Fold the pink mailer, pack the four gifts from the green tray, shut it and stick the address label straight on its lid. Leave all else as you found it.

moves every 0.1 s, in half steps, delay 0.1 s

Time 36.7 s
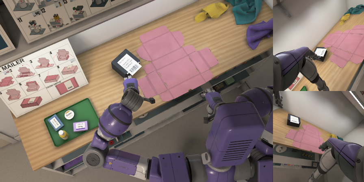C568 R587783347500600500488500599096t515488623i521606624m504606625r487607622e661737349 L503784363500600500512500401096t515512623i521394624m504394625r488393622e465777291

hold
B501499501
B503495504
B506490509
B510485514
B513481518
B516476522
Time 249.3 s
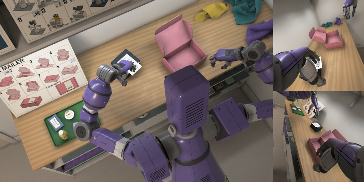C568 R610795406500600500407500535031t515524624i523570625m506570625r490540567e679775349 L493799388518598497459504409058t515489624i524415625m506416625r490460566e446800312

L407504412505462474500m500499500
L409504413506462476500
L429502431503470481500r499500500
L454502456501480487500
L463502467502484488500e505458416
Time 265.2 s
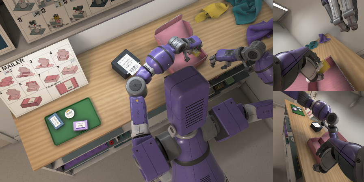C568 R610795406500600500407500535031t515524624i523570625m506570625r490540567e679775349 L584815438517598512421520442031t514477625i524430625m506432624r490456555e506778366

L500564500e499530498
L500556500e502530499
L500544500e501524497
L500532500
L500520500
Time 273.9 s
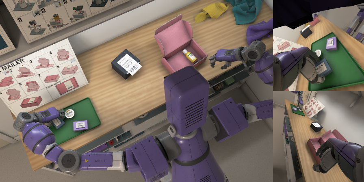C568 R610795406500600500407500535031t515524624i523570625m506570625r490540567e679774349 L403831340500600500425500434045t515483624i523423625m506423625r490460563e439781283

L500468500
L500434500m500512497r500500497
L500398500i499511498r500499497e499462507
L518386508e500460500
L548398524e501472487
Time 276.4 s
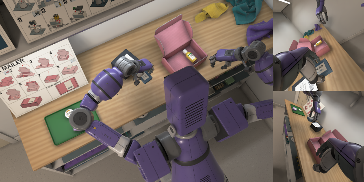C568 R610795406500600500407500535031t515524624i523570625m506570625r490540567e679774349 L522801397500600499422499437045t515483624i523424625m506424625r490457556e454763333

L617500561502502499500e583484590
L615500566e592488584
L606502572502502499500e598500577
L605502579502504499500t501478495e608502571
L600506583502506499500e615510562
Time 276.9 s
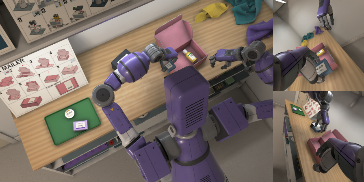C568 R610795406500600500407500536031t515524624i523570625m506570625r490540567e679774349 L552801415500600499421499439045t515483624i523424625m506424625r490457556e480761355

L600514583e626518555
L578532566502504499500e601524537
L541554538
L513554516
L500530506
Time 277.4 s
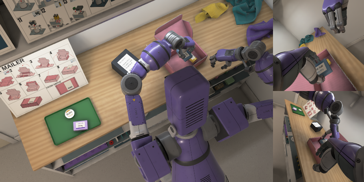C568 R610795406500600500407500535031t515524624i523570625m506570625r490540567e679774349 L572809431500600499419499442045t515483624i523424625m506424625r490457556e501768364

hold
hold
hold
L500520500
L500540500
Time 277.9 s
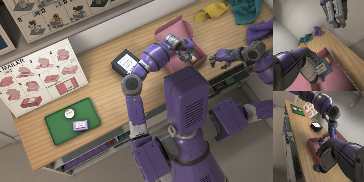C568 R610795406500600500407500535031t515524624i523570625m506570625r490540567e679774349 L572813431500600500419500442045t515483624i523424625m506424625r490457556e501769364

L500558500t500478495i500511498
L498562501
L500558500
L500546500e500518500
L500532500
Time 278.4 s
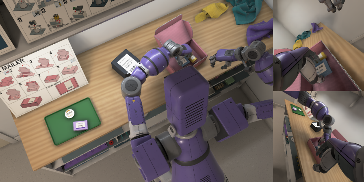C568 R610795406500600500407500535031t515524624i523570625m506570625r490540567e679774349 L571828431500600499419500442045t514483624i524424625m506424625r490457556e500777365

L500520500
L500516500
L500508500
Lt503478496i499510499
hold
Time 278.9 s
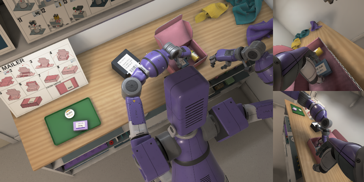C568 R610795406500600500407500535031t515524624i523570625m506570625r490540567e679774349 L571831431500600500419500442045t514483624i524424625m506424625r490457556e500779365

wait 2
Lt501489499i500505500m500506499
Lt499500500i500501500m500501500
L500500500t500501500i500499500m500499500
Lt500501500i500498500m500498500
Lt500501500i500497500m500498500
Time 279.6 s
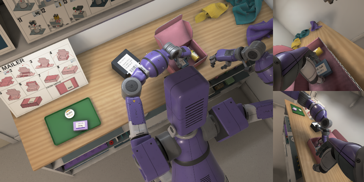C568 R610795406500600500407500535031t515524624i523570625m506570625r490540567e679774349 L571831431500600500419500442048t514486624i524423626m506422625r490457556e500779365

Lt500502500m500498500
hold
Lr500501502
L500492500t501500500r500501505
L500480500t501499500r500503506
L500458500r500502506
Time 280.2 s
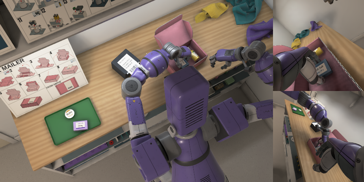C568 R610795406500600500407500535031t515524624i523570625m506570625r490540567e679774349 L571830431500600500419500442052t515488624i524421626m506420625r490458559e500778365

L500436500t500499500r500501505
L500416500
L500402500r500500502e505442496
L483410485500498500500r500500501
L455432462500496500500
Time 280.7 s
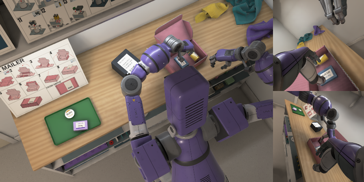C568 R610795406500600500407500535031t515524624i523570625m506570625r490540567e679774349 L571810431500600500419500442051t515487624i524420626m506420625r490460565e499766364

L425456442500494500500
L409478429500494500500
L402492423500494500500e387486439
L398496422497494499500e392488429
L395500430
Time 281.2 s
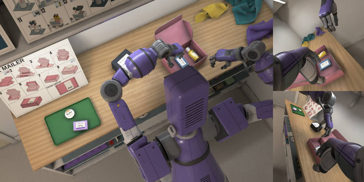C568 R610795406500600500406500535031t515524624i523570625m506570625r490540567e679774349 L550801413500600501422501437051t515487624i524420626m506420625r490460566e471760349

L391502438498498501500
L386504442498498501500
L383506444e428516412
L382506446496498501500e435518408
L382504448e445518406
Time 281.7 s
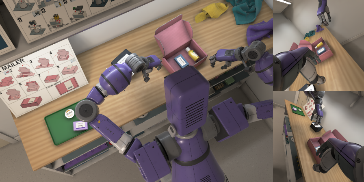C568 R610795406500600500407500535031t515524624i523570625m506570625r490540567e679774349 L520801397500600501424501435051t515487624i524420626m506420625r490460566e450765326

L382506448498498501500e452520403
L382506448e460518404
L385506449e470518409
L382504448498498501500e478518408
L387504448e486516415
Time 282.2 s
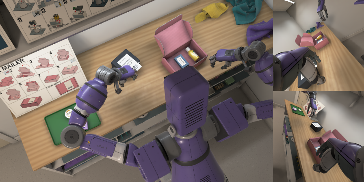C568 R610795406500600500407500536031t515524624i523570625m506570625r490540567e679774349 L489802383500600501425501434051t515487624i524420626m506420625r490460566e440770300

Re499502503 L385504449498498501500e493514423
L384506447e496514431
L385504449498498501500e499510442
L385502449e501504450
L387504448
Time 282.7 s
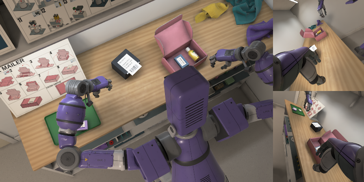C568 R610795406500600500407500536031t515524624i523570625m506570625r490540567e679775350 L458803369500600501426501433051t515487624i524420626m506420625r490460566e439773282

L385504449498498501500
L385504449
L387510450498498501500
L390520451
L413538461
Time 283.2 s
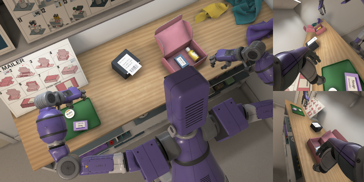C568 R610795406500600500407500536031t515524624i523570625m506570625r490540567e679775349 L428805354501600500427501432051t515487624i524420626m506420625r490460566e440774278

L458556482e500504496
L485554495499498503500e501506493
L498526501
L500508500
hold
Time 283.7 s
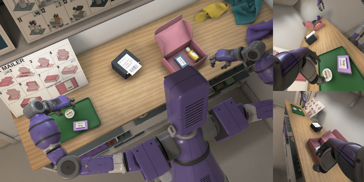C568 R610795406500600500407500535031t515524624i523570625m506570625r490540567e679775349 L419815350500600500427500431051t515487624i524420626m506420625r490460566e440776277

hold
L499522498t500505500i499494500m500494500
L497544497t500508500i499491500m500492500
L497558499m500493500
L500558500
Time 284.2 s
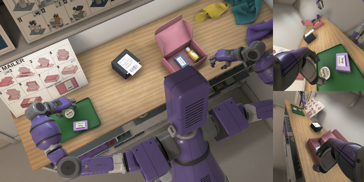C568 R610795406500600500407500535031t515524624i523570625m506570625r490540567e679775349 L419823350500600500428500431065t515493624i523413626m506413625r490460566e440778277

L500550500
L500540500
L500528500
L500516500
L500506500
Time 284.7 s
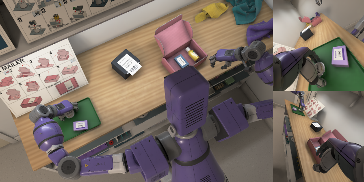C568 R610795406500600500407500535031t515524624i523570625m506570625r490540567e679775349 L419832350500600500427500431068t515495624i523412626m506412625r490460566e440780277

hold
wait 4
L502500499
hold
hold
hold
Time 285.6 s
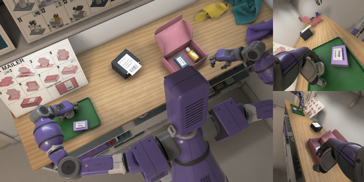C568 R610795406500600500407500535031t515524624i523570625m506570625r490540567e679775349 L419832350500600500428500431068t515495624i523412626m506412625r490460566e440780276

Lt500494500i500504500m500506500
Lt500488500i500510500m500511500
Lt500488500i500510500m500512500
Lt500489500i500511500m500512500
Lt500501500i500504500m500501500
Lt500494499i500501499m500504498r500500499
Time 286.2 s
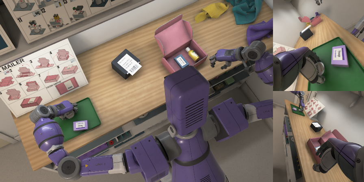C568 R610795406500600500407500535031t515524624i523570625m506570625r490540567e679775349 L419832350500600500427500431047t515486625i523424626m506423626r490460566e440780276

Lt501484497i500504499m500507497r500500497
Lt501478496i499507499m500510497
L500488500r500500497
L500468500t501478495i499510498m500513497r500500497
L500434500t501478496
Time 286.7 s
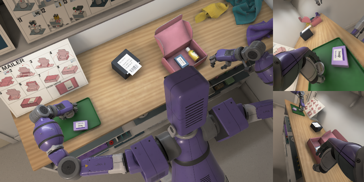C568 R610795406500600500407500535031t515524624i523570625m506570625r490540567e679775349 L419829350500600500427500431045t515483624i523424625m506423625r490460562e440780276

L500398500r500499497
L514384507500498500500r500499497e498468505
L540392519500494500500e500470500
L571426532500490500500t501477495i499509499r500499498e501482493
L598464545499484498500e502492488
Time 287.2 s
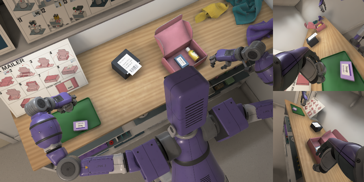C568 R610795406500600500407500535031t515524624i523570625m506570625r490540567e679775350 L427804354499600500430500428045t515484624i524425625m506423625r490459558e440773276

L613490552499480498500
L618498554500480500500r500499499
L621498555502480499500
L621498555502482499500
L618500554501482497500e495490541
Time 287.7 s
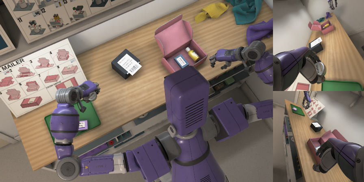C568 R610795406500600500407500535031t515524624i523570625m506570625r490540567e679775350 L458802368499600499445499417045t515483624i524424625m506423625r490457556e440773279

L617500555501480497500e496486555
L618500554502480499500e500484571
L618500554502482499500e505480582
L621498555502480499500e512472594
L621498555502480499500
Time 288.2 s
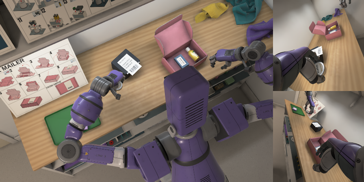C568 R610795406500600500407500536031t515524624i523570625m506570625r490540567e679775350 L489802382499600499460499408045t515483624i524424625m506423625r490457556e440767299

L621498555502480499500
L616498553501480497500
L616498553501480497500e556470613
L617498555502482499500e571464612
L618498554500480500500e584464608
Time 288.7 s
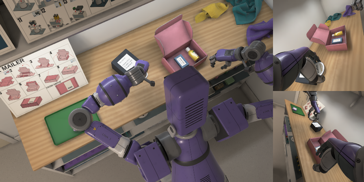C568 R610795406500600500407500536031t515524624i523570625m506570625r490540567e679775350 L521801397500600500477500403045t515483624i524424625m506423625r490457556e454759330

L614498553500478500500
L608498556502468499500
L599500559502454499500
L581500558502442499500
L564500552503438501500e623480554
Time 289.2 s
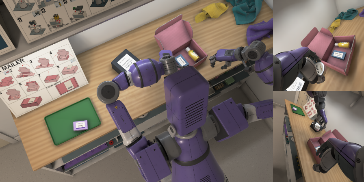C568 R610795406500600500407500535031t515524624i523570625m506570625r490540567e679775350 L549801413500600499513499401045t515483624i524424625m506423625r490457556e483753355

L552506548501438502500e617486539
L549514547500436500500e619504534
L539532538502448499500e599518527
L522552522503470501500e551540519
L506552510502486499500e519550516
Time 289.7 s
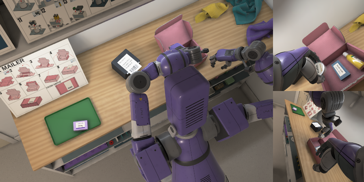C568 R610795406500600500407500535031t515524624i523570625m506570625r490540567e679775350 L560808423500600500557500418045t515483624i524424625m506423625r490457556e509756363

L501530504
hold
hold
hold
L498524501
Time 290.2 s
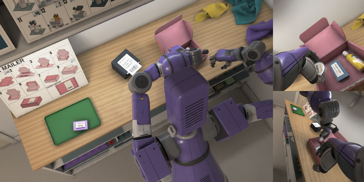C568 R610795406500600500407500535031t515524624i523570625m506570625r490540567e679775350 L560812424500600500559500419045t515483624i524424625m506423625r490457556e510760364

L500548500e499538509
L502564499e499554509
L500566500e497564508
L500560500e498562505
L500546500
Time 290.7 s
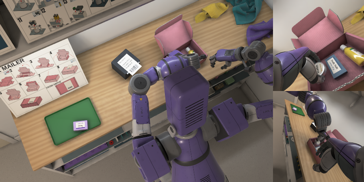C568 R610795406500600500407500535031t515524624i523570625m506570625r490540567e679775350 L560827424501600500558500419045t515483624i524424625m506423625r490457556e509773366

L500530500
L500522500e503524501
L500514500e500524500
Le500520500
L497502499
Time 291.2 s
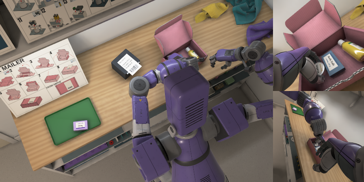C568 R610795406500600500407500535031t515524624i523570625m506570625r490540567e679775350 L560832424500600500558500419045t515483624i524424625m506423625r490457556e509779366

hold
L500502500
hold
Lt501483497i499507499m500509498
Lt500494500i500502500m500503500
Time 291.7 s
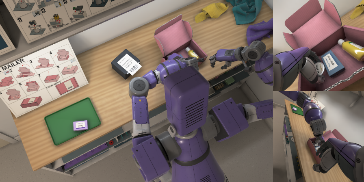C568 R610795406500600500407500535031t515524624i523570625m506570625r490540567e679775349 L560832424500600500558500419045t515483624i523424625m506423625r490457556e509780366

Lt500501500i500499500m500499500
Lt500501500i500499500m500499500
Lt500501500i500498500m500498500
Lt500502500i500498500m500498500
Lt500503500i500497500m500497500
Lt500502500m500498500
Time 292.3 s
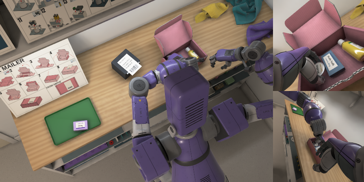C568 R610795406500600500407500535031t515524624i523570625m506570625r490540567e679775349 L560832424501600500558500419052t515487625i524421625m506420626r490457556e509780366

L500498500m500499500
L500486500
L500470500
L500446500
L498426501e503458501
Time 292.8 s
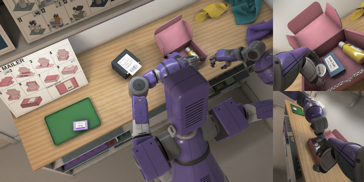C568 R610795406500600500407500535031t515524624i523570625m506570625r490540567e679775350 L560826424501600500559500419054t515488625i524420625m506419625r490457556e509777366

L500410500r500502504e506424498
L496402495t500499500r500501505e500406489
L472414473500512500500r500501505e460408480
L444432447500524500500r500501506e411424467
L419460427498530501500r500501505e379454456
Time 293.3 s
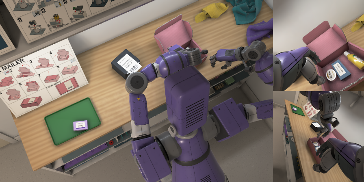C568 R610795406500600500406500535031t515524624i523570625m506570625r490540567e679775349 L555804418500600501552501414053t515488625i524420625m506419625r490459562e500756362

L405482418498530501500e366482446
L398498418498522501500e370502438
L393502420498514501500e376508427
L388504424497510499500e387512416
L386506425497508499500e390520402
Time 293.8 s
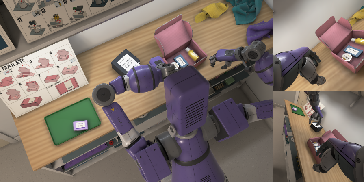C568 R610795406500600500407500535031t515524624i523570625m506570625r490540567e679775349 L528801397500600501535501406053t515488625i524420625m506419625r490460566e466754343

L386506425498508501500e400524391
L389506426498506501500e413536384
L389506428498506501500e422538370
L387506429498506501500e436538356
L387504433498508501500e454534346
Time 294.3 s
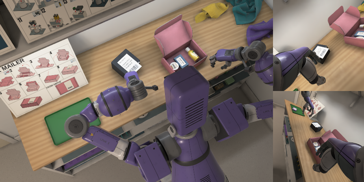C568 R610795406500600500407500535031t515524624i523570625m506570625r490540567e679775349 L497802377500600501529501404053t515488625i524420625m506419625r490460566e443763309

L384504436498508501500e472536343
L389504432498506501500e491532344
L390504423498506501500e509530344
L393502420500506500500
L391502421500506500500
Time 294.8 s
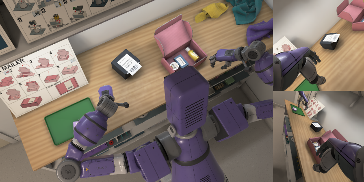C568 R610795406500600500407500535031t515524624i523570625m506570625r490540567e679775349 L468803358500600501523501403053t515488625i524420625m506419625r490460566e442772267

L390504423498506501500
L389506426498506501500
L389510428498508501500e538518427
L398518433e533514448
L430540455500504500500e524512462
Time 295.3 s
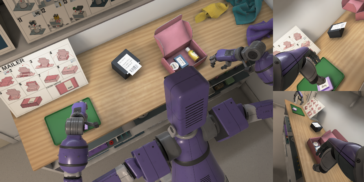C568 R610795406500600500407500536031t515524624i523570625m506570625r490540567e679775350 L439805338501600500517500401053t515488625i524420625m506419625r490460566e453777243

L467556477
L491540493499502503500
L497516499
hold
hold
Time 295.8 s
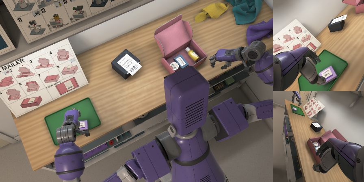C568 R610795406500600500407500536031t515524624i523570625m506570625r490540567e679775350 L435813335500600500515500401053t515488625i524420625m506419625r490460566e455778240

L500520500500502500500t500503500i500497500m500497500
L499542498500504500500t500506500i500493500m500494500
L499558498500504500500i500494500
L499558498
L500550500
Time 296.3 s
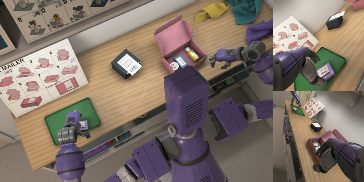C568 R610795406500600500407500535031t515524624i523570625m506570625r490540567e679775350 L434824335500600500513500401065t515493625i524413625m506413625r490460566e456777239

L500540500
L500526500
L500516500
hold
hold
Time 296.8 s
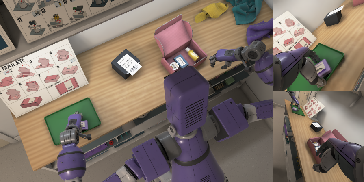C568 R610795406500600500407500535031t515524624i523570625m506570625r490540567e679775350 L434831335500600500513500401065t515494625i524413625m506413625r490460566e456777239

hold
Lt500495500i500505500m500506500
L500502500t500489500i500511500m500511500
Lt500488500i500512500m500512500
Lt500501500
Lt500497500i500499500m500499500
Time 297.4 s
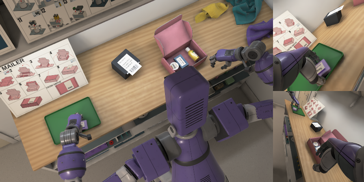C568 R610795406500600500407500535031t515524624i523570625m506570625r490540567e679775350 L434831335500600500513500401050t515489625i524423626m506425626r490460566e456777239

L500502500t501489499i500502500m500500499r500500497
Lt501480498i499506499m500504498
Lt501480497m500506498r500500497
Lt500478496i499514498m500511498r500500497
Li500515498
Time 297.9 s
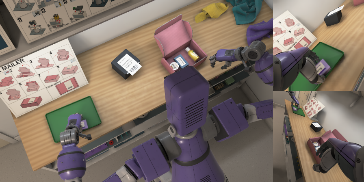C568 R610795406500600500407500535031t515524624i523570625m506570625r490540567e679775350 L434831335500600500514500401045t516484624i523422626m507426625r490460562e456777239

L500490500t500479496m499511498r500500497
L500468500r500499497e500504500
L501432502e500506500
L501398502e495504509
L518388512500504500500m500510497r500499498
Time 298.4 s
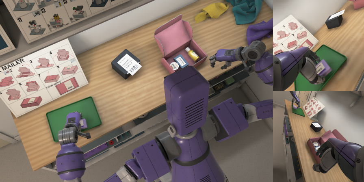C568 R610795406500600500407500535031t515524624i523570625m506570625r490540567e679775349 L434817335500600500513500401043t514484624i524424626m506427625r490459558e456778240

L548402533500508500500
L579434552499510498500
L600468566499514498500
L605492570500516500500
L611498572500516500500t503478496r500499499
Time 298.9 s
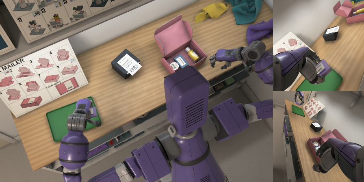C568 R610795406500600500407500536031t515524624i523570625m506570625r490540567e679774349 L455802348500600500503500400043t514484624i524424626m507427625r490458556e447774253

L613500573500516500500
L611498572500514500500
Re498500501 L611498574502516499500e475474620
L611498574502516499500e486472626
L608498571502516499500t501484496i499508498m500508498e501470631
